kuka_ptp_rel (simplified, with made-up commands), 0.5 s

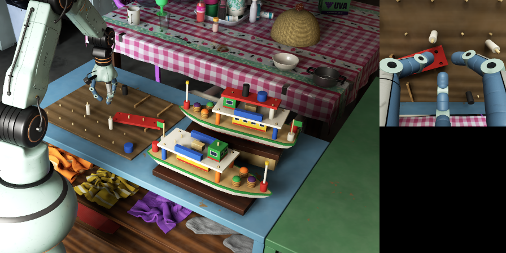R joints -12 25 109 -2 41 -46, 452 95 135, 0 0 -100, 51 86 0, 29, tips 0 -22 146, 19 11 146, -19 11 147. Torso joints 310. Base. Camera -726 -1010 1124, 70 43 -57, 54 -84 3

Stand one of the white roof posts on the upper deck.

PTP_REL {A1 -10.28, A2 8.10, A3 -7.57, A4 -1.40, A5 -0.32, A6 11.32}
